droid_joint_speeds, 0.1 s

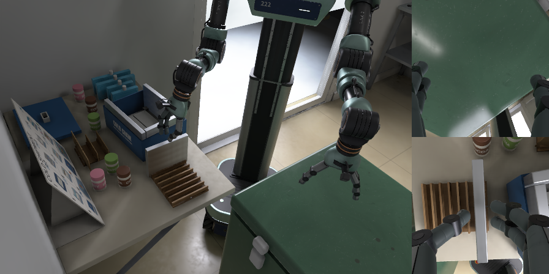R joints 11 2 96 -11 -92 128, 536 -299 1026, 26 -22 -94, -64 -77 0, 25, tips 0 -22 145, 12 21 147, -12 21 146. L joints 51 0 47 0 -97 90, 657 238 1086, 0 0 -100, 0 -100 0, 126, tips 0 75 145, 12 -74 147, -12 -74 147. Torso joints 942. Base. Camera 1374 20 1806, -73 -16 -66, -27 96 7

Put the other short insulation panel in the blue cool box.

[-0.02, 0.00, -0.10, 0.01, 0.12, 0.02, 0.80, 0.000, 0.000, 0.000, 0.000, 0.000, 0.000, 0.000, 0.000, 0.000, 0.00, 0.00, 0.00, 0.00, 0.00, 0.00, 0.00, 0.000, 0.000, 0.000, 0.000, 0.000, 0.000, 0.000, 0.000, 0.000, -0.001, 0.000, 0.000, 0.00]
